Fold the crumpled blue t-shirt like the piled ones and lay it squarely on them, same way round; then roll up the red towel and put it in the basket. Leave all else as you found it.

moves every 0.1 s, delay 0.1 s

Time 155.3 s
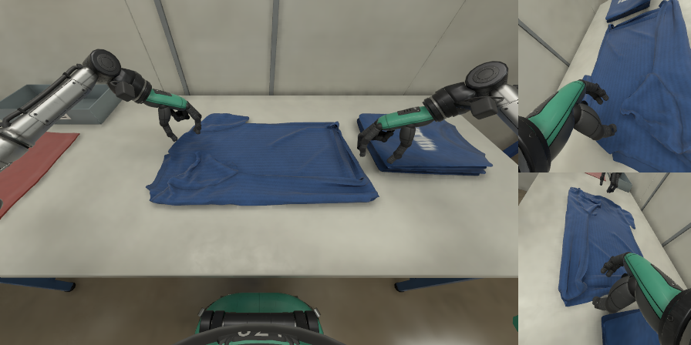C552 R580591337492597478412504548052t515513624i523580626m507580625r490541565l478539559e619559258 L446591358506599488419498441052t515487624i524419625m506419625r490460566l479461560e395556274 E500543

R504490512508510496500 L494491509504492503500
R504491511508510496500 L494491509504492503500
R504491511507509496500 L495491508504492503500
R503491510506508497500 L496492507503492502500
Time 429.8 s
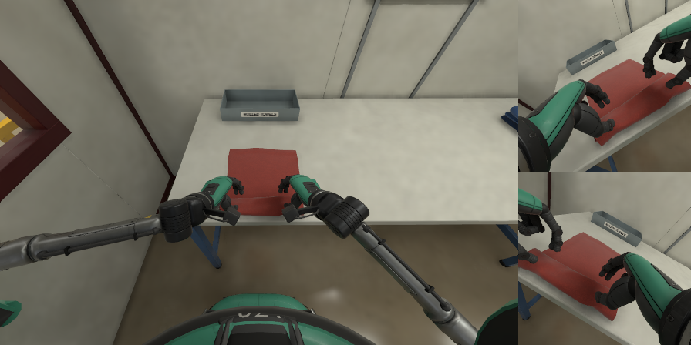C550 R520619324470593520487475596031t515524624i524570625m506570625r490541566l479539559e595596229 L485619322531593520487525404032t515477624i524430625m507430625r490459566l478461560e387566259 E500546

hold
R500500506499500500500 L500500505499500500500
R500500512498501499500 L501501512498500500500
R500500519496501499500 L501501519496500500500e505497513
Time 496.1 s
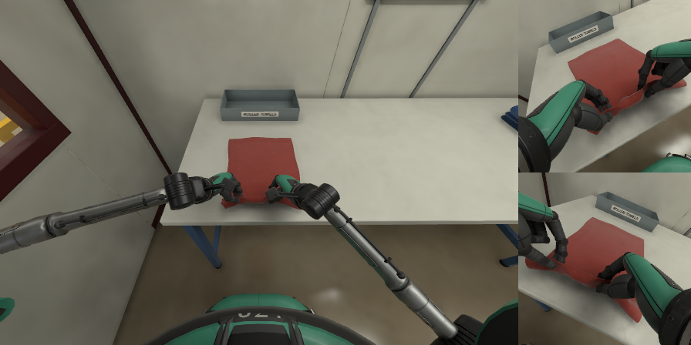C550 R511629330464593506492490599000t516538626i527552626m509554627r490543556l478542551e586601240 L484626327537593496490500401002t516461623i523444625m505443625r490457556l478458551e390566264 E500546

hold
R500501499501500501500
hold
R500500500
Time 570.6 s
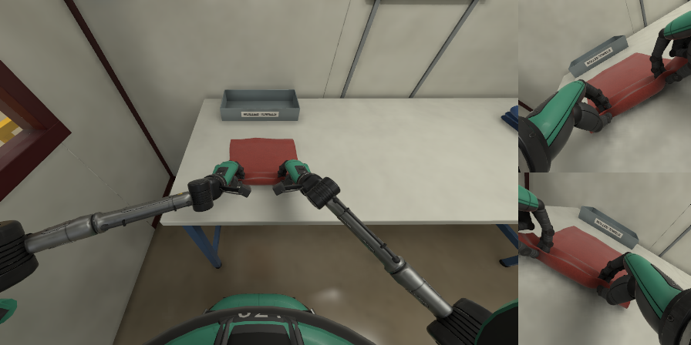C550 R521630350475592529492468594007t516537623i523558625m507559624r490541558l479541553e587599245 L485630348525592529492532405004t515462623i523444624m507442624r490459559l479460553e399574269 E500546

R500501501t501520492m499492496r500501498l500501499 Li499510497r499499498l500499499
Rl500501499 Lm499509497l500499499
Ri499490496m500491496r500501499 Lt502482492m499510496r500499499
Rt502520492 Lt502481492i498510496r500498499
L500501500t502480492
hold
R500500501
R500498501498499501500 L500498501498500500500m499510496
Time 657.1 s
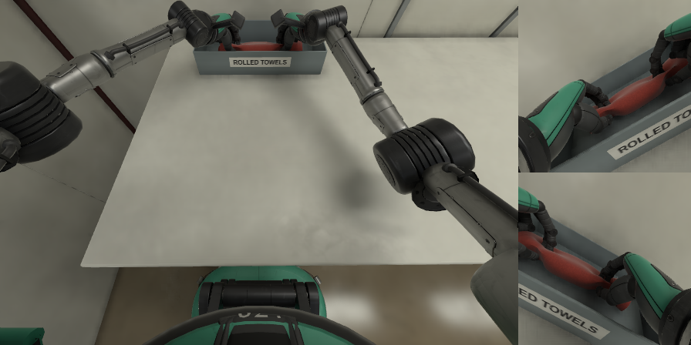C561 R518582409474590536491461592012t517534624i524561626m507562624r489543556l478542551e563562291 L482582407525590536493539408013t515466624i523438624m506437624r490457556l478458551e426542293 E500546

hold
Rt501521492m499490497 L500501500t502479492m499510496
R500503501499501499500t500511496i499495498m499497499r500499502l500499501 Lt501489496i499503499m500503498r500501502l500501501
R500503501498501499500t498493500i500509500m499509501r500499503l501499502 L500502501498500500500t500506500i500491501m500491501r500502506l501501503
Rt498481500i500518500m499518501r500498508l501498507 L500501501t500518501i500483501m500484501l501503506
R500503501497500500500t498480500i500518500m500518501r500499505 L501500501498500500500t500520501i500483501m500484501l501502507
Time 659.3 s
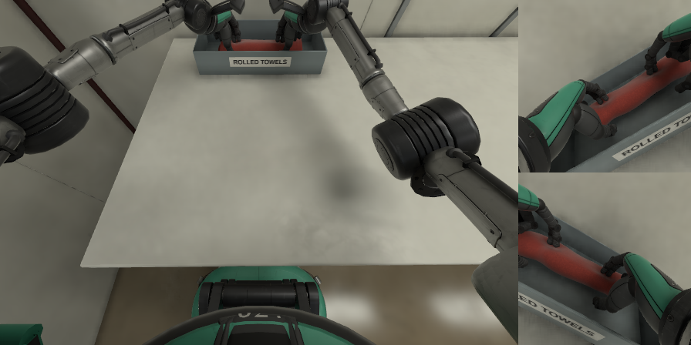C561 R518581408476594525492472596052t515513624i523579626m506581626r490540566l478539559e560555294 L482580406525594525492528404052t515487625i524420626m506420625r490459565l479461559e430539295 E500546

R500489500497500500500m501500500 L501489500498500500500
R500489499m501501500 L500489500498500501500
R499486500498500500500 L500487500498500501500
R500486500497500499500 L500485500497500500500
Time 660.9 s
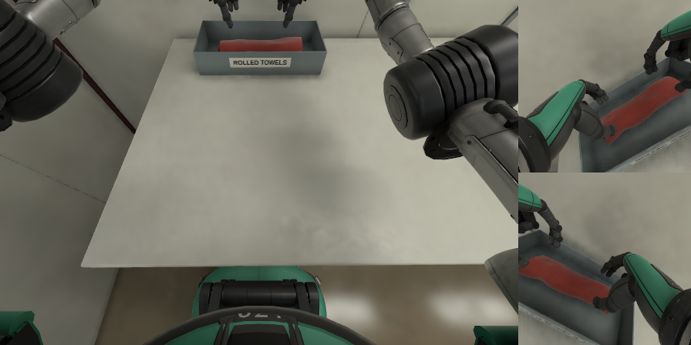C561 R518559409476596515491482598052t515513624i524580626m506580626r490540566l478539559e554536298 L482559407524596515492518402052t515487625i524420626m506420625r490459565l479461559e437527297 E500546

hold
hold
R500496499 L500496499
R500488498e496486497 L500488499e506497498
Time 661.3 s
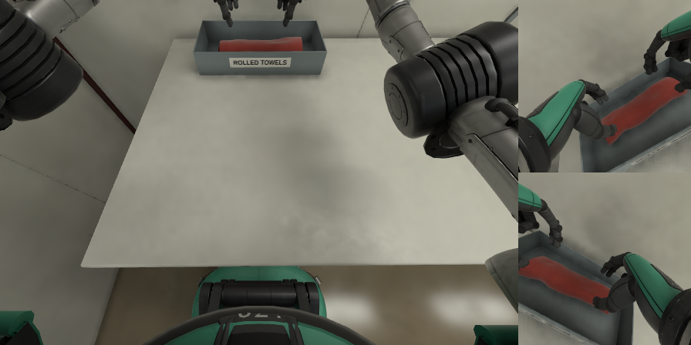C561 R518559409476596515491482598052t515513624i524580626m506580626r490540566l478539559e554536298 L482558407524596515492518402052t515487625i524420626m506420625r490459565l479461559e437527297 E500546

R500478498e490468493 L500478498501500500500e515490495
R500469499501500500500e483447490 L500471498e521480492
R499464495502500500500e484446490 L499472497e525474492
R499459493503500500500e487444488 L500474498e525469491
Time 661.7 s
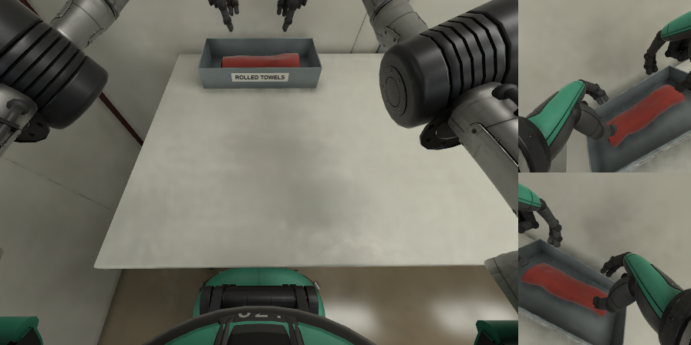C559 R518556412476596516491481598052t515513624i524580626m506580626r490540566l478539559e550531300 L482556410524596516492519402052t515487625i524420626m506420625r490459565l479461559e442531299 E500546

R500453494504500500500e492447488 L501467497501500500500e517464491
R500452493504501500500e496458489 L501460495503500500500e509464491
R500454492504501499500e499466490 L499455494504500501500e504465491
R500455492504500499500e499468491 L500455494503500501500e503466491
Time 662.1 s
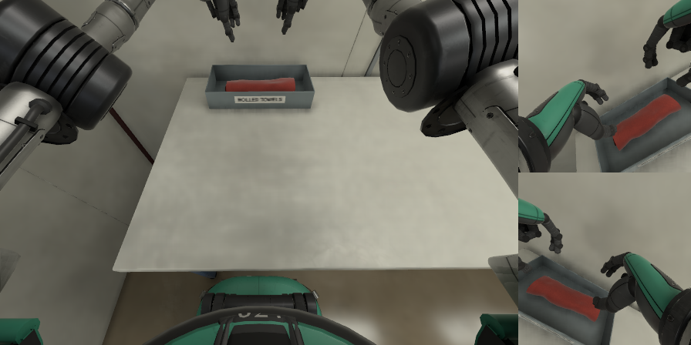C555 R518549415476595521491477597052t515513624i524580626m506580626r490540566l478539559e547523300 L482553415524595519492521403052t515487625i524420626m506420625r490459565l479461559e450529301 E500546

R500462494503500500500e500471492 L500460495503500500500e504468492
R500475496e500478493 L500474496e506473493
R500491498 Le504486496
R500499500500500500500
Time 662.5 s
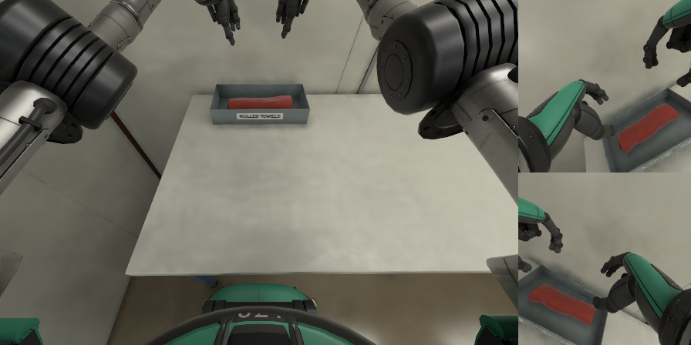C553 R518545418477594524491473596052t515513624i524580626m506580626r490540566l478539559e547521301 L482549417524595522491525403052t515487625i524420626m506420625r490459565l479461559e452525302 E500546

hold
hold
hold
R503497497t500497500i500503500m500504500e513525504 L499496496t500503500i500496500m500496500
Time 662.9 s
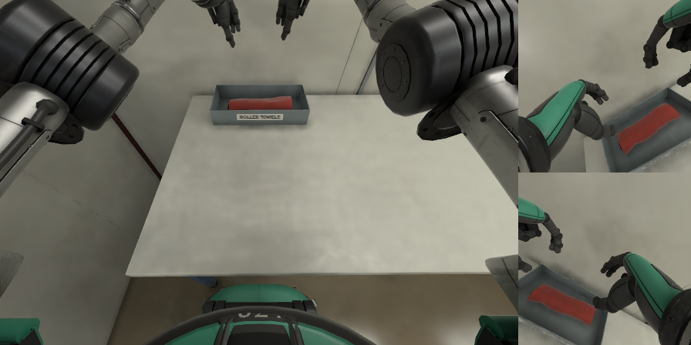C553 R518545418477594524491474596052t515513624i524580626m506580626r490540566l478539559e547520301 L482550417524595522491524403052t515487625i524420626m506420625r490459565l479461559e452524301 E500546

R505501490t500491500i500509500m500509500e525552507 L497499489t500509500i500491500m500490500
R505509481t500486500i500514500m500514500e529561502 L494506482t500514500i500486500m500486500
R507509475t500483500i500516500m500516500 L493507477t500517500i500484500m500484500
R509510470t501483499i500512500m500517500 L492508471t500517498i500485499m500483500
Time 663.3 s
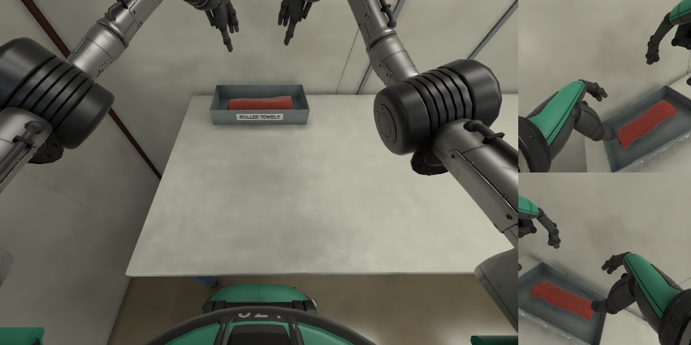C553 R520547412477594524491473596075t515502625i524592626m507592626r490540566l478539559e555537302 L480551412524595522492525403075t515498625i524407626m506408626r490459565l479461559e439533301 E500546

R511510467i500508499e532537490 L492508467
R512511466i500506498m500506499e533532488 L491508466500500499500i500495499
R511512466e528529486 L491508467
R510512467t500499500 L491509468
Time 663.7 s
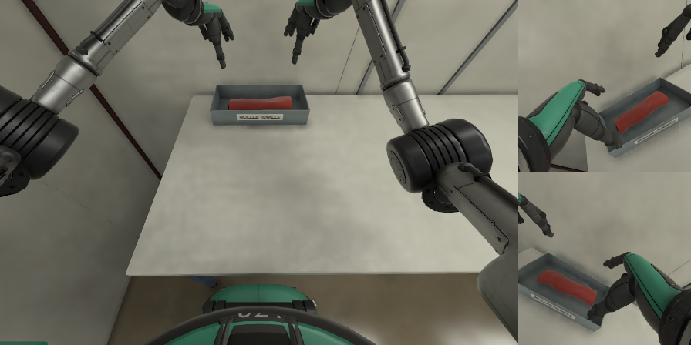C553 R524552399477594525491473596096t515488623i523602626m507606625r490540566l478539559e568555299 L477555398524594523492526404096t515512623i524395625m506394626r490459565l479461559e421543297 E500546

R510511467 L491509467500501500500
R511511467 L491509467
R511511467 L491508467e473506481
R511512467 L491508468
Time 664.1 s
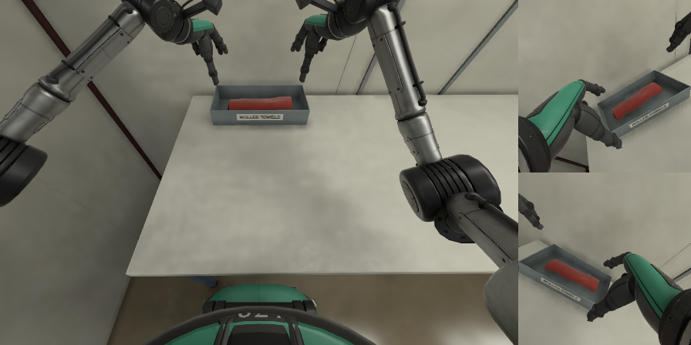C553 R528557385476594524491473596096t515488623i523602626m507606625r490540566l478539559e578566291 L473559384524594524492526404096t515512623i524395625m506394626r490459565l479461559e408549289 E500546

R511511467499500501500 L491509468
R511512467 L491509468
R511511468 L491508468
R509510471 L491508470
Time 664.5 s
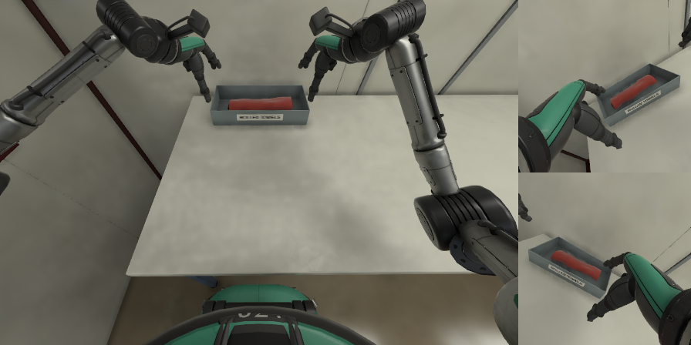C553 R533562371475594524492473596096t515488623i523602626m507606625r490540566l478539559e586575282 L469563370524594524492526404096t515512623i524395625m506394626r490459565l479461559e398551280 E500546

R508509474 L492507474500500500500
R507507480 L494505481
R505505486 L496503487
R503503493 L498502493
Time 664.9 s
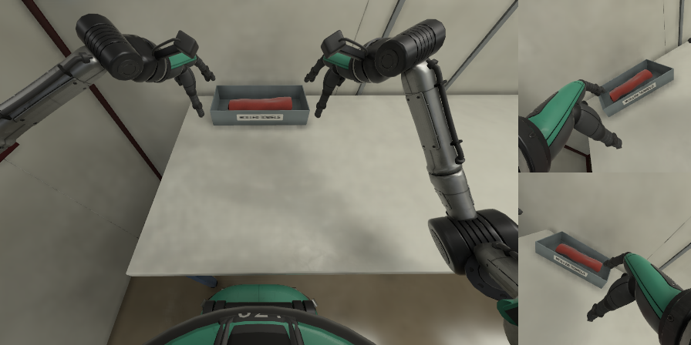C553 R536566361475594524492473596096t515488623i523602626m507606625r490540566l478539559e591580274 L466566360524594524492527404096t515512623i524395625m506394626r490459565l479461559e391552272 E500546

hold
hold
hold
hold
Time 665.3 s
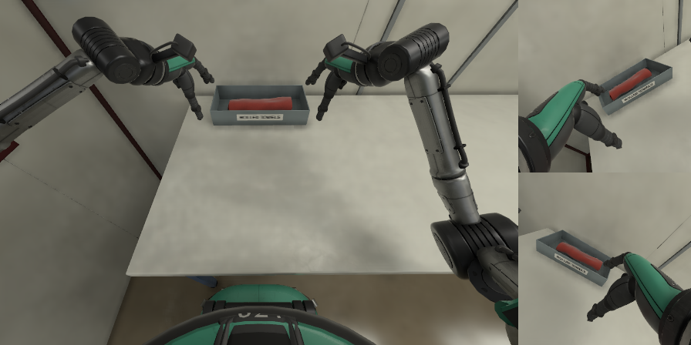C553 R536566359475594524491474596096t515488623i523602626m507606625r490540566l478539559e592580272 L466566359524594524492526404096t515512623i524395625m506394626r490459565l479461559e390552271 E500546

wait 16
E495497
E475485
E443466
E409445
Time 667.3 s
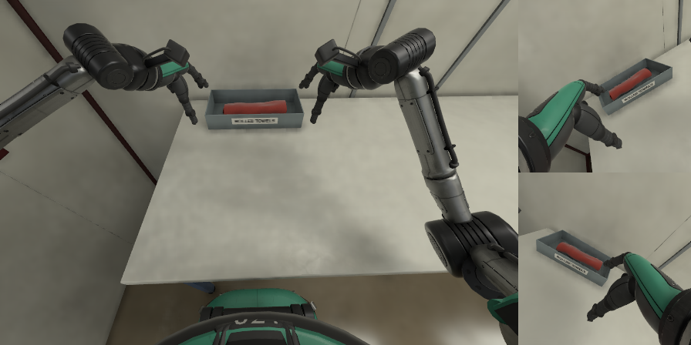C551 R530567361474594522487474596096t515488623i523602626m507606625r490540566l478539559e590581277 L460567357523594525497526404096t515512623i524395625m506394626r490459565l479461559e388552265 E497544

E385431
E378427
E389434
E417450
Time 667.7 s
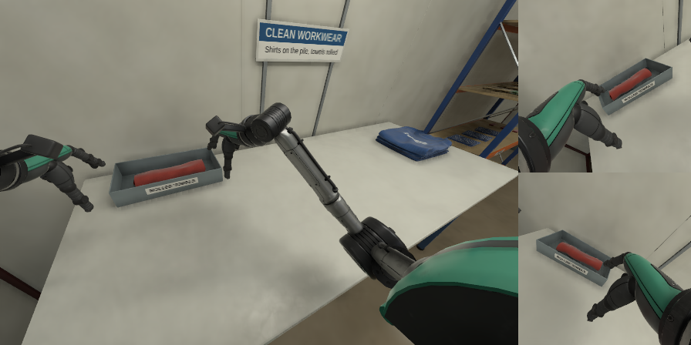C534 R469572357467594508445474579096t515488623i523602626m507606625r490540566l478539559e560587309 L408572322509594533540526412096t515512623i524395625m506394626r490459565l479461559e385558207 E470528

hold
hold
hold
hold
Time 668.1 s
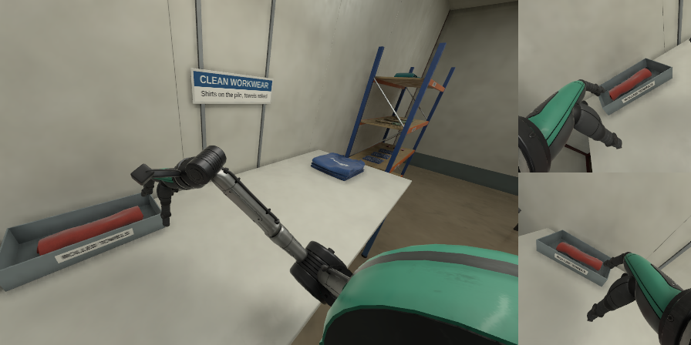C525 R442576346466594501429474566096t515488623i523602626m507606625r490540566l478539559e542590319 L390575299502594534558526423096t515512623i524395625m506394626r490459565l479461559e393561182 E457520

hold
hold
hold
hold
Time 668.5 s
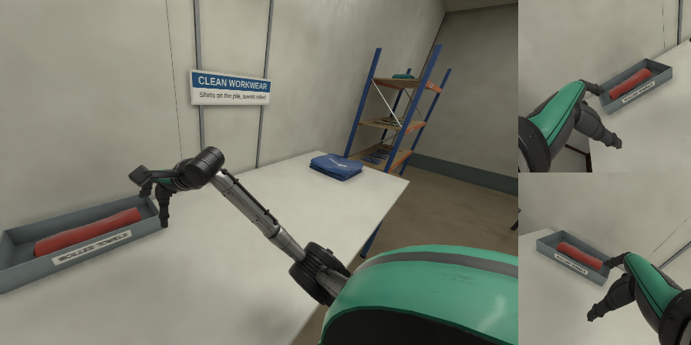C525 R442576346466594501429474565096t515488623i523602626m507606625r490540566l478539559e541590319 L390575298502594534559526423096t515512623i524395625m506394626r490459565l479461559e393561182 E457520

hold
hold
hold
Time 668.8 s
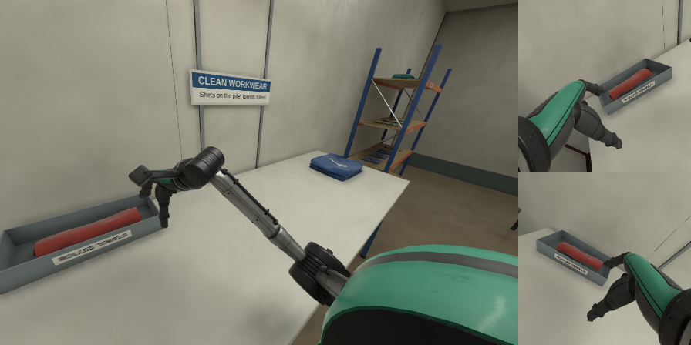C525 R442576346466594501429474565096t515488623i523602626m507606625r490540566l478539559e541590319 L390575298502594534559526423096t515512623i524395625m506394626r490459565l479461559e393561182 E457520

hold
hold
hold
hold
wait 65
done
